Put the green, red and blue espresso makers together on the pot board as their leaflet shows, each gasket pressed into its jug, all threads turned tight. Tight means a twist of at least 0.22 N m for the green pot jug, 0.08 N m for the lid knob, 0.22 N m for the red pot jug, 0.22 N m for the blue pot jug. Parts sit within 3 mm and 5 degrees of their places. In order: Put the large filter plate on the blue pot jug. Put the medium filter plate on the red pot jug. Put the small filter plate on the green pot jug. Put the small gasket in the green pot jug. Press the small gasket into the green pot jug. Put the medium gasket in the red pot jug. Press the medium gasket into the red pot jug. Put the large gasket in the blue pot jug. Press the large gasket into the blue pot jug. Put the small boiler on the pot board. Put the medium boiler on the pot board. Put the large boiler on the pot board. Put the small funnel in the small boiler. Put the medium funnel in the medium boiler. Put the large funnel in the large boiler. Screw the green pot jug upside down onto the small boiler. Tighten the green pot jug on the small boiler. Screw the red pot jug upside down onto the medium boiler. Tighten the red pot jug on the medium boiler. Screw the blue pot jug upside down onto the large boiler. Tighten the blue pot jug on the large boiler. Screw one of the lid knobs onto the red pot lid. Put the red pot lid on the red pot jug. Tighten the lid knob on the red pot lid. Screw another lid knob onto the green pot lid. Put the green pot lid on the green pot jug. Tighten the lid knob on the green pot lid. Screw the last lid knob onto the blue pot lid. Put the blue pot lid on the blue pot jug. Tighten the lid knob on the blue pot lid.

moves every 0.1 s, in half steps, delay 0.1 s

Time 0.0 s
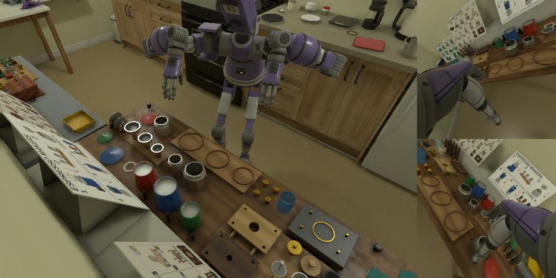C544 R466650485500600500473500404096t515488623i521606624m504606625r487607622e430637560 L560648469500600500527500596096t515512623i521394624m504394625r487393622e635631504

hold
R500496500 L500496500
R500484500e503492497 L499484502e490504492
R499468502e505482498 L499470502e486502491
R499458502e505470498 L500458500e486490491
R502456501e507468498 L502456501e484486492
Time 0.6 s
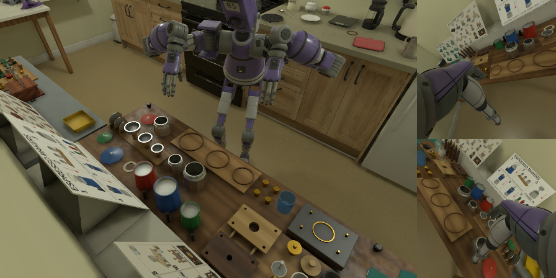C544 R466645485500600500473500404096t515488623i521606624m504606625r487607622e431635559 L560643469500600500527500596096t515512623i521394624m504394625r487393622e633631502

R502454501e507464498 L500454500498500499500e483482494
R500452500e504460499 L500452500e486474497
R500460500497500501500e504466501 L500460500e490474499
R500468500e504470501 L500468500e492478499
R501464498500500500500e504466501 L500464500e494476500
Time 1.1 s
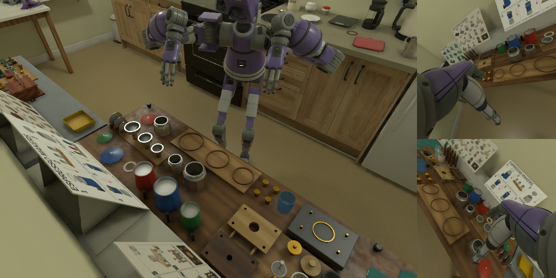C544 R466634485500600499473499404096t515488623i521606624m504606625r487607622e432625559 L560632470500600499527501596096t515512623i521394624m504394625r487393622e630625501

R500462500e504462501 L500462500e493472502
R500456500e504458501 L500456500e489470500
R500454500e504456501 L500456500e489470500
R500458500e503458503 L498460499e489472500
R500466500e503462503 L499464497e489476500
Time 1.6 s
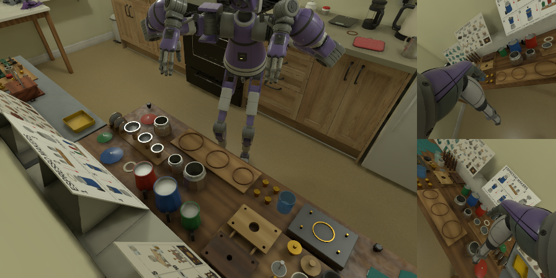C544 R466621485500600499473499404096t515488623i521606624m504606625r487607622e434614559 L560619470500600499527501596096t515512623i521394624m504394625r487393622e627617501

R499474497e502468505 L501472498e491482501
Re501480504 L500488500502500501500e491496501
L498500499e494506500
hold
R500500500
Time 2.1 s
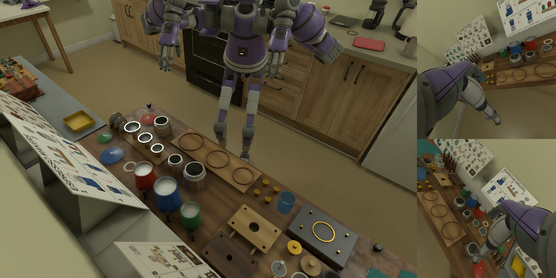C544 R466617485500600499473499404096t515488623i521606624m504606625r487607622e434607561 L560615469500600500527500596096t515512623i521394624m504394625r487393622e625614501

hold
hold
hold
Ri501500500r500492501
R500498500502500501500i502500500m501500500r500462496
Rm502500500r502437471
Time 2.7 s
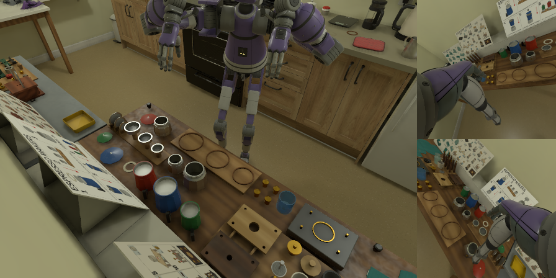C544 R466617485500600499473499404096t515488623i522605624m504606625r487602622e434607561 L560615469500600500527500596096t515512623i521394624m504394625r487393622e624614501

R500500500i502500500m502500500r502446450
Rr503472453
Rr501495472
Rr500500491
Rr500500496
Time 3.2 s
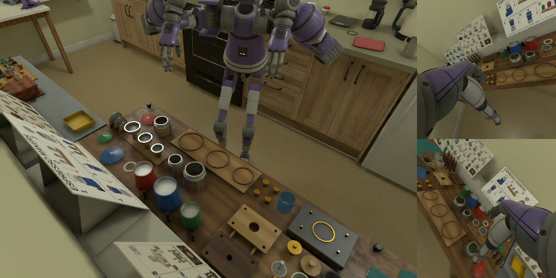C544 R466617485500600500473500404096t515488623i524605624m506606625r490540569e434607560 L560615469500600500527500596096t515512623i521394624m504394625r487393622e624614501

R500500500499500497500r500500498
R504500499499500496500
R510502497498500493500
R517504493496500488500
R526504492495498479500e495504507
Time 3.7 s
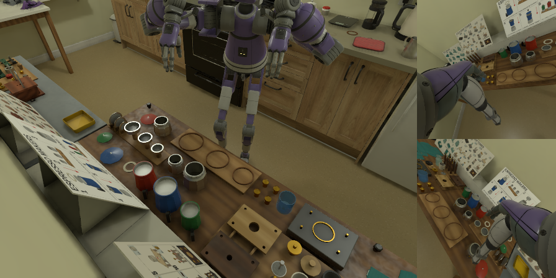C544 R468617484504600499473500404096t515488623i524605624m506606625r490540566e434608560 L560615469500600500527500596096t515512623i521394624m504394625r487393622e624614501

R532504492495498473500e495504509
R537502492494500468500e495508509
R546502491494500462500e495510509
R552498491495502454500e494512511
R556492492495504447500e493512513
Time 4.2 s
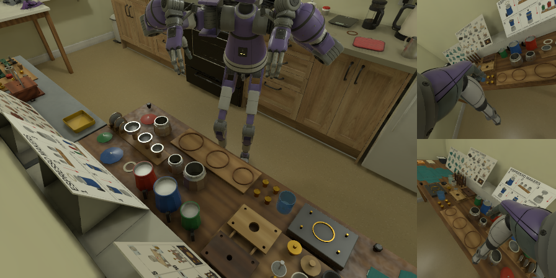C544 R480618482533594494474503403096t515488623i524605624m506606625r490540566e433610562 L560615469500600500527500596096t515512623i521394624m504394625r487393622e624614501

R558482493496506439500e493512513
R557474495499506432500e493516514
R554464496501508426500e492516516
R550452497505510419500e491516520
R537440496510514412500e491516520
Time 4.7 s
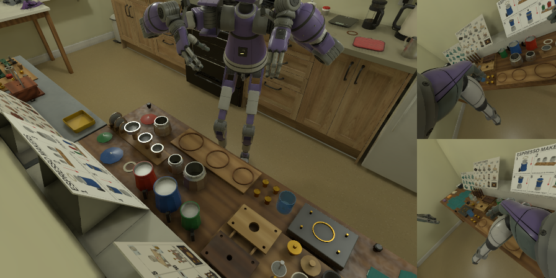C544 R497609480581557490475519405096t515488623i524605624m506606625r490540566e431613566 L560615469500600500527500596096t515512623i521394624m504394625r487393622e625614501

R523430495515516405500e489514524
R503426492518516402500e492518523
R479420486520518395500e491518526
R455424482524518392500e490516528
R430430477528518385500e493518525
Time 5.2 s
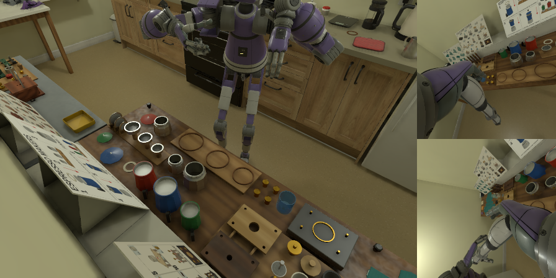C544 R499586477593472477494551414096t515488623i524605624m506606625r490540566e429617572 L560615469500600500527500596096t515512623i521394624m504394625r487393622e625614501

R403444474531520384500
R377464471532524380500
R360492471530524381500
R347520477528528378500
R338550485527532378500
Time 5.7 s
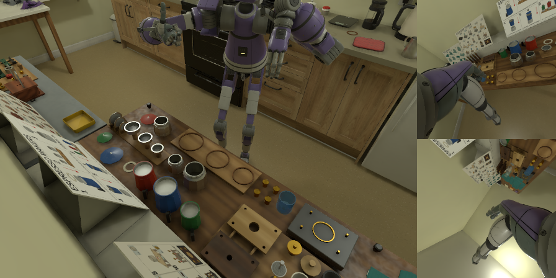C544 R469573469524417449538556426096t515488623i524605624m506606625r490540566e427622579 L560615469500600500527500596096t515512623i521394624m504394625r487393622e625614501

R337580499524536379500e494508530
R340608515521540380500e493504531
R347630535518546383500e495506532
R364648554516554385500e496504530
R387648572509558386500e496496522
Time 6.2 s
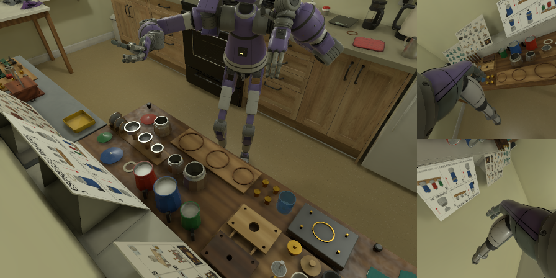C544 R417603472419472449551510414096t515488623i524605624m506606625r490540566e425624587 L560615469499600500527500596096t515512623i521394624m504394625r487393622e625614501

R409634582499562389500e496496522
R431606580488564398500e498494512
R452578570477564409500e498490506
R466558560471562422500e499490504
R475542553468560434500e499490504
